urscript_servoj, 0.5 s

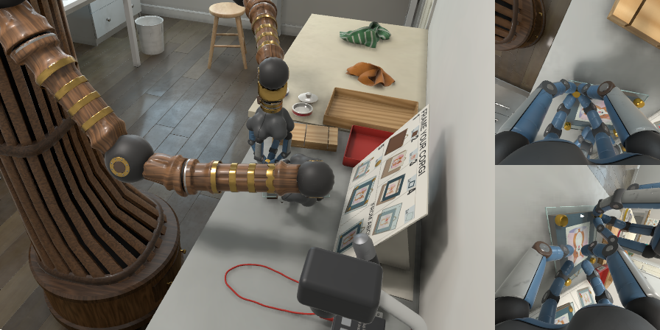R joints 23 39 -27 63 65 -103 -46, 747 -137 55, -15 73 -67, 59 61 53, 29, tips 0 -24 179, 24 0 179, 0 24 179, -24 0 178. L joints 18 73 -101 88 72 -79 -36, 655 -46 43, 1 0 -100, 35 94 0, 13, tips 0 14 179, 17 0 179, 0 -18 178, -15 0 179. Torso joints 359. Base. Camera 772 -1023 822, -14 76 -63, 98 20 2
servoj([0.3939, 0.6722, -0.4733, 1.1013, 1.1396, -1.7942, -0.8027]) # right
rq_move(218) # right
set_thumb([0.000, -0.024, 0.179]) # right
set_index([0.024, 0.000, 0.179]) # right
set_middle([0.000, 0.024, 0.179]) # right
set_ring([-0.024, 0.000, 0.178]) # right
servoj([0.3055, 1.2752, -1.7606, 1.5397, 1.2644, -1.3794, -0.6351]) # left
rq_move(238) # left
set_thumb([0.000, 0.014, 0.179]) # left
set_index([0.017, 0.000, 0.179]) # left
set_middle([0.000, -0.018, 0.178]) # left
set_ring([-0.015, 0.000, 0.179]) # left
set_torso([0.359])
set_base([0.000, 0.000, 0.0000])

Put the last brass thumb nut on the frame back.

servoj([0.3937, 0.6720, -0.4736, 1.1001, 1.1391, -1.7931, -0.8040]) # right
set_ring([-0.025, 0.000, 0.179]) # right
servoj([0.2884, 1.3398, -1.8308, 1.5338, 1.3335, -1.3062, -1.5971]) # left
rq_move(255) # left
set_thumb([0.000, 0.007, 0.175]) # left
set_index([0.004, 0.000, 0.173]) # left
set_middle([0.000, -0.006, 0.172]) # left
set_ring([-0.002, -0.002, 0.172]) # left
set_torso([0.360])
set_base([0.000, 0.000, 0.0003])
